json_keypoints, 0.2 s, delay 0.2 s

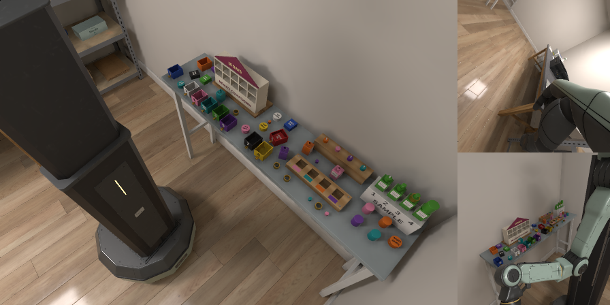R 601 -143 179, 36 -15 -92, 38 92 0, 39, tips 19 16 148, 20 96 150, 8 52 89, -13 48 80. Base. Camera -764 101 1008, 35 -43 -83, -79 -61 -2
{"arm": {"points": [557.3, -125.2, 289.7, 589.8, -170.2, 179.3, 612.2, -116.1, 179.4], "thumb": [19.4, 16.4, 148.4], "index": [19.7, 95.6, 149.8], "middle": [8.1, 52.3, 89.4], "ring": [-13.4, 48.0, 79.6]}, "base": [0.0, 0.0, 0.000]}

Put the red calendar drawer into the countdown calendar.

{"arm": {"points": [556.4, -125.2, 290.1, 589.1, -170.2, 179.8, 611.4, -116.3, 179.9], "thumb": [19.3, 16.2, 148.4], "index": [19.7, 95.8, 149.8], "middle": [8.1, 52.3, 89.5], "ring": [-13.5, 48.0, 79.7]}, "base": [-1.0, 0.0, -0.042]}
